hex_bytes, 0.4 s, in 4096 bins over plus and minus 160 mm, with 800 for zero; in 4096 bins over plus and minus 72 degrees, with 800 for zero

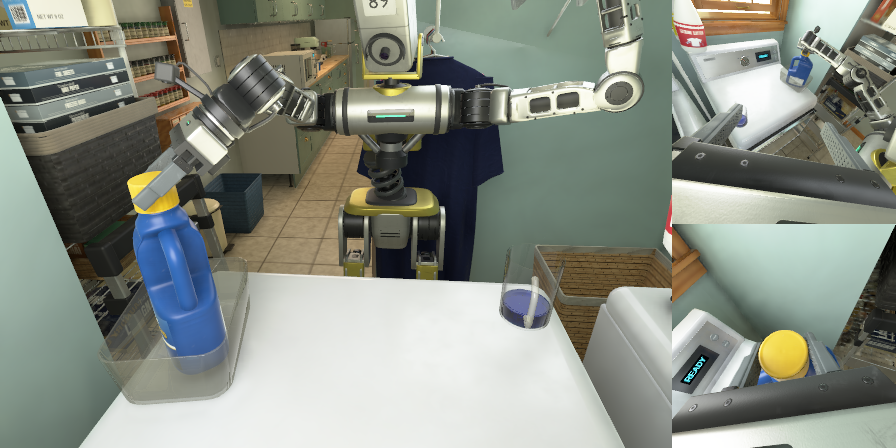R -269 192 496, -75 57 -33, -40 0 92, 57. L 385 -10 824, -72 47 -52, -59 0 81, 110. Camera 1453, -3 46 89, 100 5 0

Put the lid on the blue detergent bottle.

8128097F27FE7F6806363801801801800800800000
